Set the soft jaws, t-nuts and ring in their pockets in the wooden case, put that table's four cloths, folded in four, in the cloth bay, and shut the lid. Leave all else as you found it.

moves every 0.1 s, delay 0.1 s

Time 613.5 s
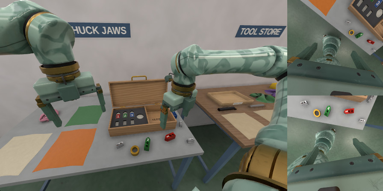C531 R528572320500600500587500550110e601518313 L451555308500600500586500551110e405505252 E469532

hold
E509503
E533509
E566518
E600527
E623534
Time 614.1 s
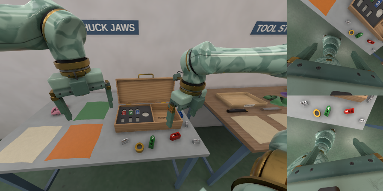C534 R542571314500600500593500535110e613517295 L464554314500600500593500537110e410504267 E478534

E634537
E628536
E607530
E572520
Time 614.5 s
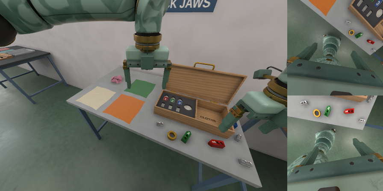C543 R579568280500600500598500482110e630514227 L512551321500600500599500484110e442501308 E509543

hold
hold
hold
hold
